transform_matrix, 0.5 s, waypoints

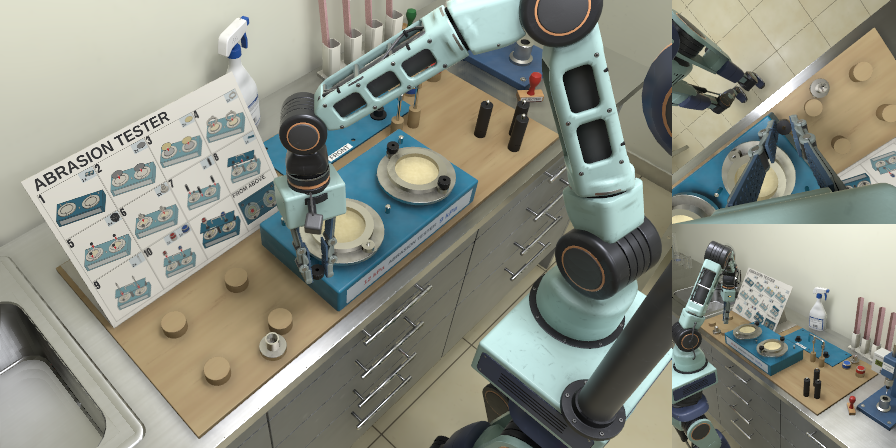R 373 249 150, -15 6 -99, 39 92 0, 23. Base. Camera -91 670 1002, 46 -46 -76, -70 -72 1
matrix: -0.911 0.386 -0.146 0.373 0.382 0.922 0.060 0.249 0.158 -0.001 -0.987 0.150; gripper: 0.023
base: 0.000 0.000 0.000

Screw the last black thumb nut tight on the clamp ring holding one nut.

matrix: -0.987 0.024 -0.161 0.367 0.024 1.000 0.002 0.140 0.161 -0.002 -0.987 0.171; gripper: 0.000
